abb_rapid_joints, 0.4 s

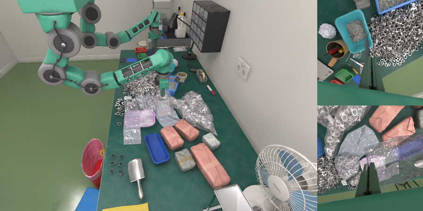R joints -8 -35 79 65 125 141 132, 413 -181 216, 0 0 -100, 1 -100 0, 1. L joints 26 -19 82 50 120 148 41, 425 439 263, 0 0 -100, -80 -59 0, 1. Torso joints 356. Base. Camera 298 -982 840, 9 75 -65, 99 -11 1
T_ROB_R: MoveAbsJ [-7.6,-34.6,79.3,65.1,125.3,141.1,132.3], vmax, fine, tool0;
T_ROB_R: g_MoveTo 1.5;
T_ROB_L: MoveAbsJ [25.6,-18.7,81.7,49.6,119.9,148.0,40.7], vmax, fine, tool0;
T_ROB_L: g_MoveTo 0.9;
Set_torso [355.8];
Set_base [0.0,0.0,0.0];

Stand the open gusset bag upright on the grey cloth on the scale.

T_ROB_R: MoveAbsJ [-7.7,-34.6,79.3,65.0,125.3,141.2,132.3], vmax, fine, tool0;
T_ROB_R: g_MoveTo 0.0;
T_ROB_L: MoveAbsJ [25.7,-18.6,81.7,49.5,119.8,148.0,40.5], vmax, fine, tool0;
T_ROB_L: g_MoveTo 0.2;
Set_base [0.0,116.9,0.0];
